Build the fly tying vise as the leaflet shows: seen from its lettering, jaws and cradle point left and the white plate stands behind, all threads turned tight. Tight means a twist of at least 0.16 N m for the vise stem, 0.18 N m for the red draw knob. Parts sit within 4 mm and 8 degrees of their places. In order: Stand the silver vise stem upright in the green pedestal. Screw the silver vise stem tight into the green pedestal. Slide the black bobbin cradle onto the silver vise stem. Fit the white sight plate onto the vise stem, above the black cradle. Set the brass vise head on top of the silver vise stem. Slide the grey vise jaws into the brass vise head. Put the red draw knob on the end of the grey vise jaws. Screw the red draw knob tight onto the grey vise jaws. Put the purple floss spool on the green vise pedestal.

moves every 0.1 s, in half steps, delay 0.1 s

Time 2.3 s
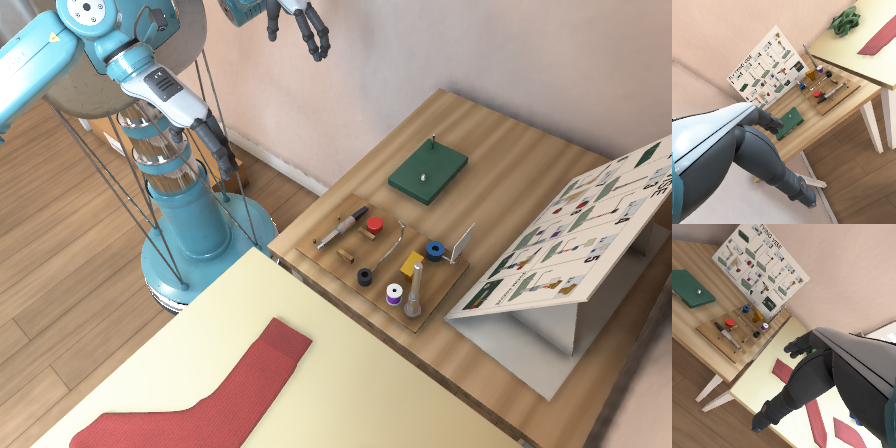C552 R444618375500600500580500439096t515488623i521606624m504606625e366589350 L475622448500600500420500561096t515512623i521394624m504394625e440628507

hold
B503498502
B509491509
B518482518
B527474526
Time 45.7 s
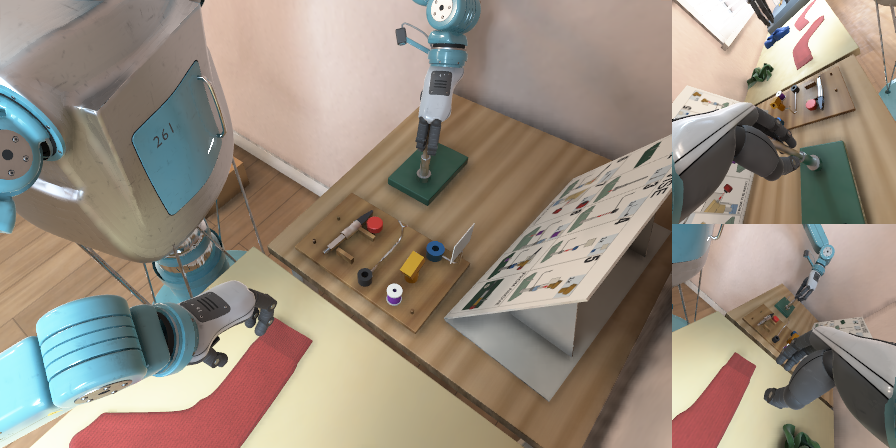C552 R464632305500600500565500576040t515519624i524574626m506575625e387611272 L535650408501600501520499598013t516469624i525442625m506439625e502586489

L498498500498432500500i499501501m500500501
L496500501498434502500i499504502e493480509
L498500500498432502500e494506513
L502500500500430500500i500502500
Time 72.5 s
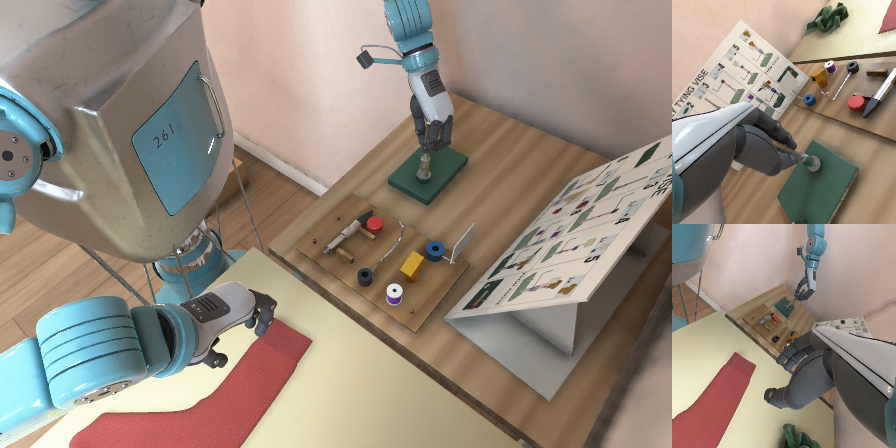C552 R464632305500600500565500576040t515519624i524574626m506575625e387611272 L535651408500600500451500587002t516463624i524446625m506446625e500568488

L502500502500562502500t496490497m500506498e505586515
L502500500498568500500t496489496e506584501
L500500502498578500500t496488496m499507497
L500500502500594500500
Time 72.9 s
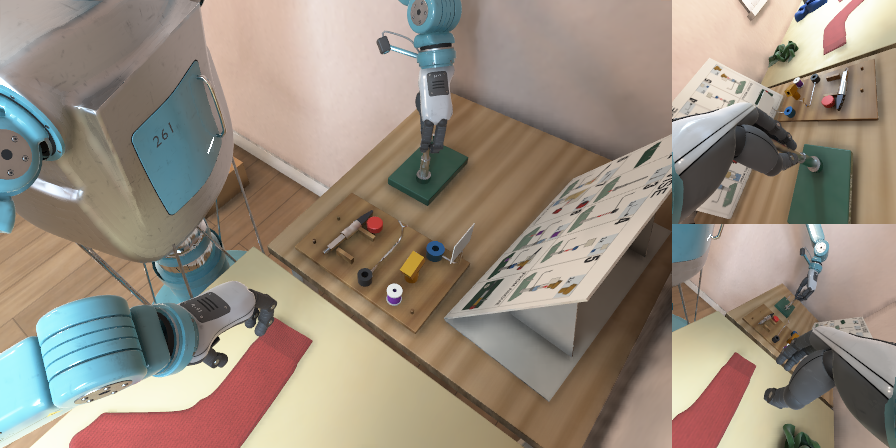C552 R464632305500600500565500576040t515519624i524574626m506575625e387611272 L535651408500600500496500600003t516464624i524446625m507446625e501584490

L502502502502608498500
L502502502500616498500
L502500500500620500500
L502500500502620500500e515496368
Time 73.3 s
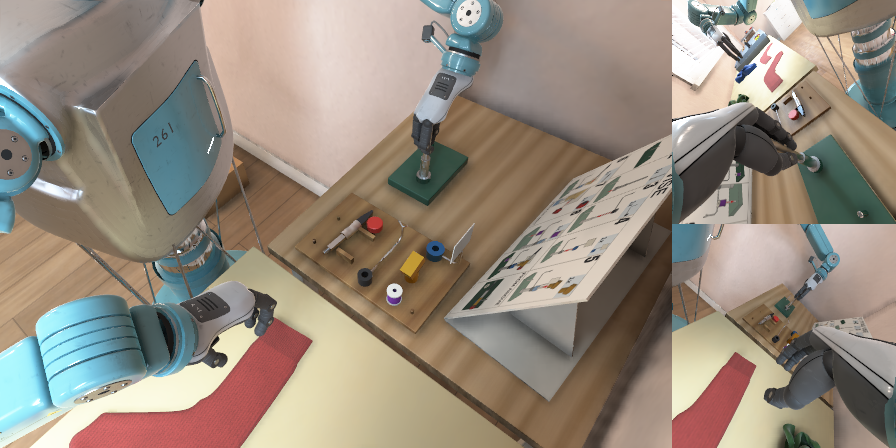C552 R464632305500600500565500576040t515519624i524574626m506575625e387611272 L535651408500600500556500583002t515463624i524446625m506446625e506592475

L500500500502602498500
L500500500502558498500
hold
Lt497489496i499506498m500505498
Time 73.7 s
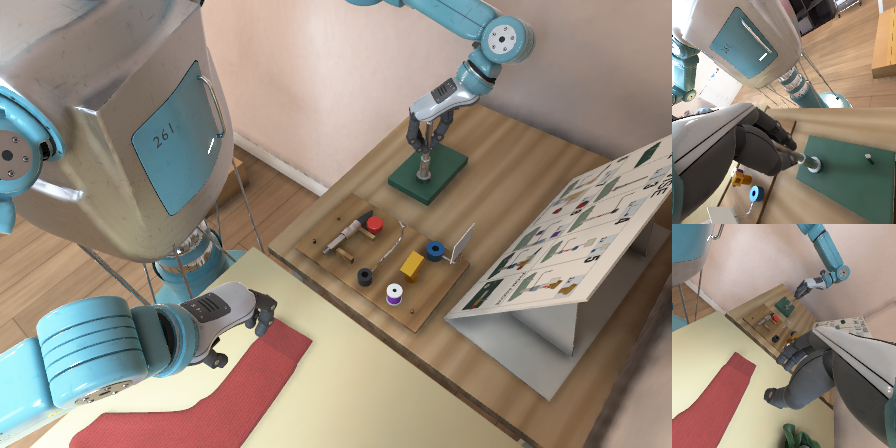C552 R464632305500600500565500576040t515519624i524574626m506575625e387611272 L535651408499600499598501519002t515464624i524447625m505447625e509592454

Lt496491497i499505498
Lt497493498i499504499m500503499
L502500500502496500500t499497499i499501499m500501499
L502500500502488498500t501500500i500499500m500500499
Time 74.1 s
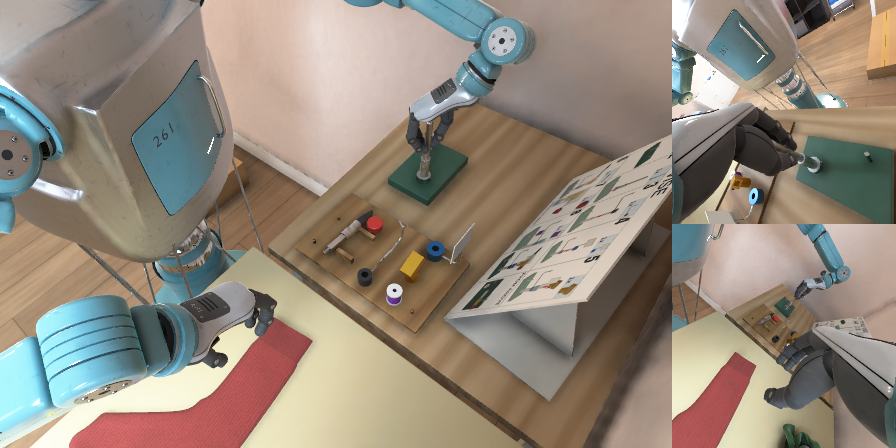C552 R464632305500600500565500576040t515519624i524574626m506575625e387611272 L535651408500600499598500518002t515464624i524447625m505447625e509592454

L502500500502476498500t500501500i500499500m500499500
L502500500502460498500t500502500i500499500m500499500e500494540
L502500500500434500500t500503500i500498500m500498500
L502500500500408498500t500505500i500495500m500495500e490492601
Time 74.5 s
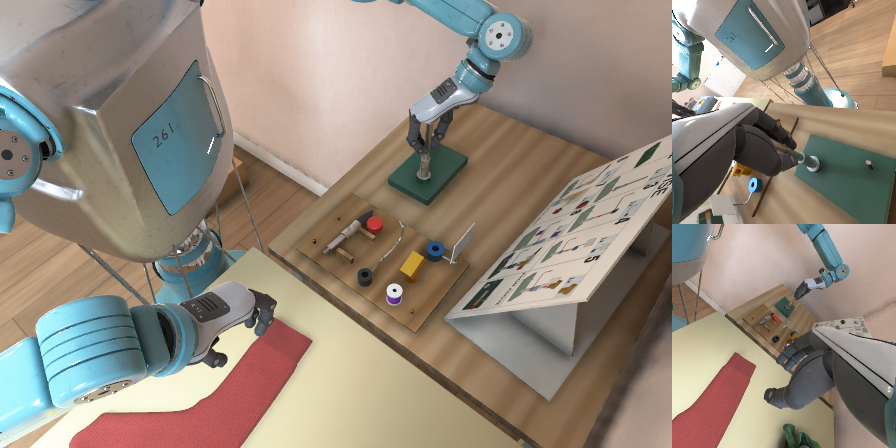C552 R464632305500600500565500576040t515519624i524574626m506575625e387611272 L535651408501600501594499535006t515465624i524445626m505444626e509591458

L500500502498394498500t500510500i501489499m500487499
L500500502498390498500t500510500i501484499m500486500e475484609
L500502500497394496500t500507500i499487499m501490500
L500502498496400490500i499494500e472458575
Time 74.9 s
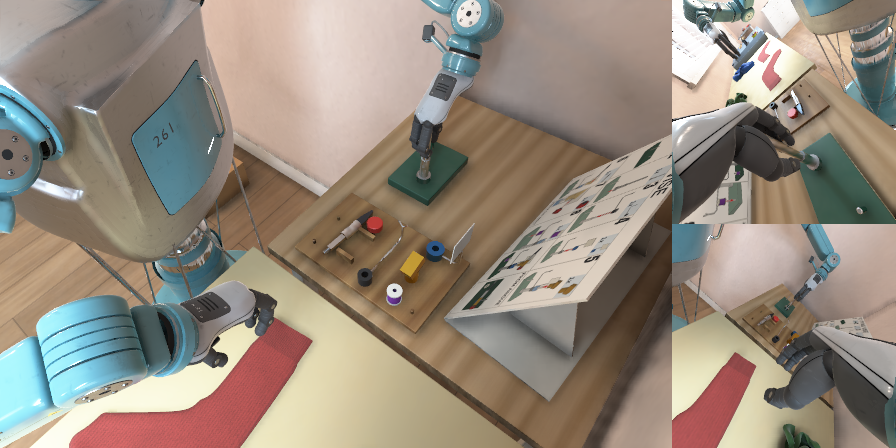C552 R464632305500600500565500576040t515519624i524574626m506575625e387611272 L536651408501600502556498583020t515472624i525438625m506436625e505589480

L498504498496416488500i499500501e477438548
L496504499498438488500e488426514
L496504499500452488500
L498504498502456488500i500501500
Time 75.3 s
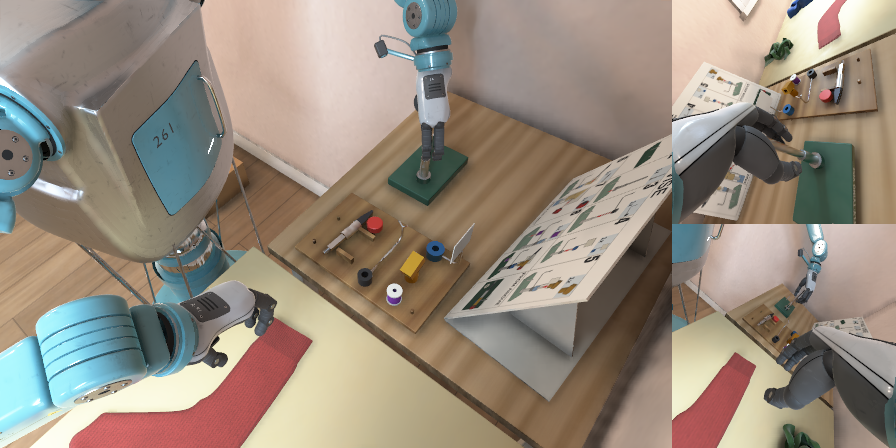C552 R464632305500600500565500576040t515519624i524574626m506575625e387611272 L536652408507600503493498600033t515477624i524429625m506429625e501578490

L498504498502458489500
L496506499504456487500
L497512496511446480500
L501512494514436475500e523526454
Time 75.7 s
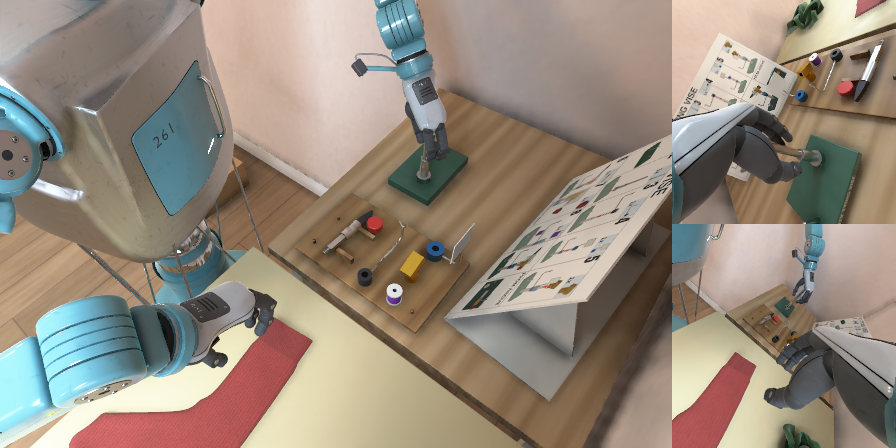C552 R464632305500600500565500576040t515519624i524574626m506575625e387611272 L535653408513599508463498593033t515477624i524430626m506429625e501571488

L502512489518430473500e531522418
L504520489528414471500e537524366
L506528489534400474500e531536327
L507528491526392484500e513548342
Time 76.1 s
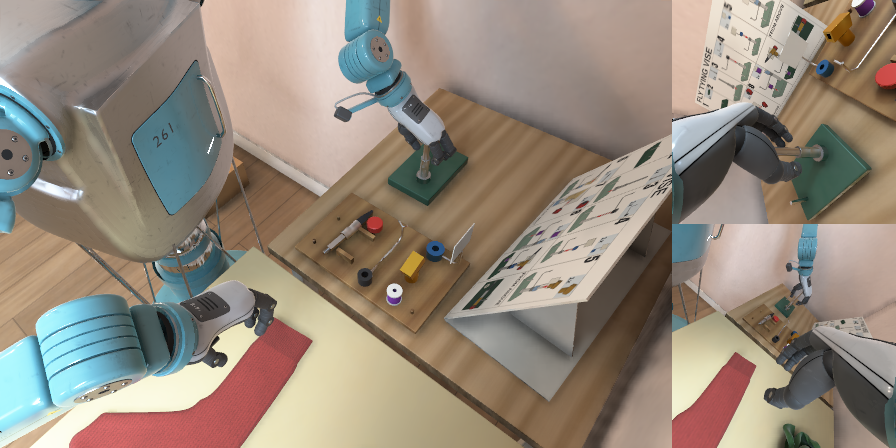C552 R464632305500600500565500576040t515519624i524574626m506575625e387611272 L535656408521592533419498558033t515477624i524430626m506429625e507577471

L506528497511390494500e499558379
L506526501502390498500e491560404
L509526503500390500500e485560419
L509518503500392500500e480556426
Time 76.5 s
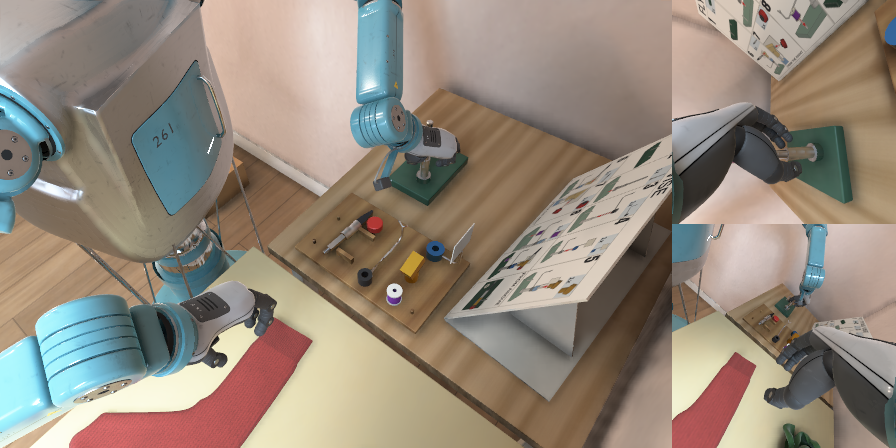C552 R464632305500600500565500576040t515519624i524574626m506575625e387611272 L536662408492586550401500483033t515477624i524430626m506429625e508588445

L507512505500400500500e475548435
L505506505500436498500
L503502504500474498500
hold
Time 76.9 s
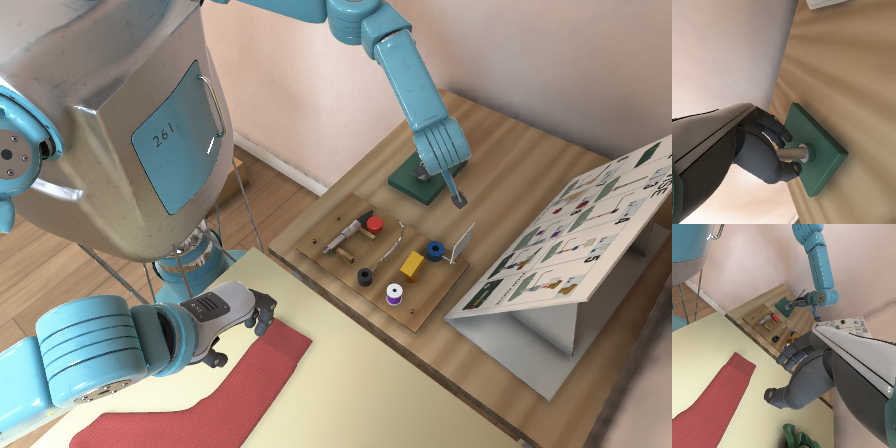C552 R464632305500600500565500576040t515519624i524574626m506575625e387611272 L536665408462586534434500425033t515477624i524430626m506429625e504597432

hold
hold
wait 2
L502500500
hold
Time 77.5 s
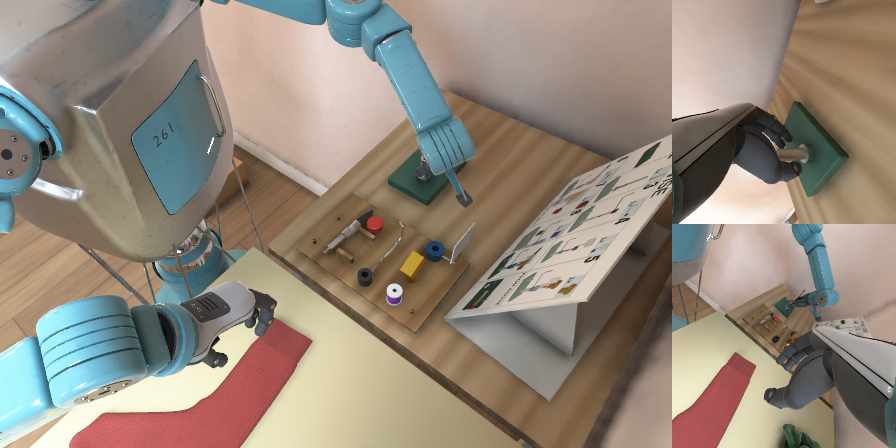C552 R464632305500600500565500576040t515519624i524574626m506575625e387611272 L536665408462587533435500424033t515477624i524430626m506429625e504597432

hold
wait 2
L498502498500502502500
hold
hold
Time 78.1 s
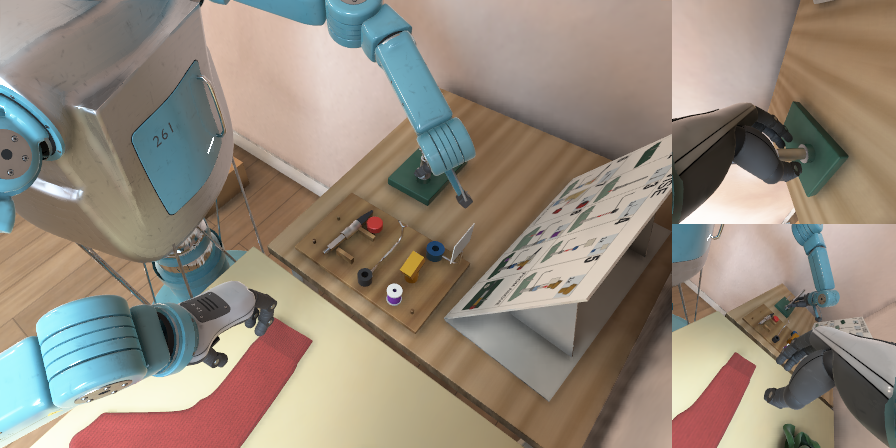C552 R464632305500600500565500576040t515519624i524574626m506575625e387611272 L536665407462586533435500424033t515477624i524430626m506429625e503597431

hold
hold
hold
L498500500
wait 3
Lt500495500i500506500m500505500
hold
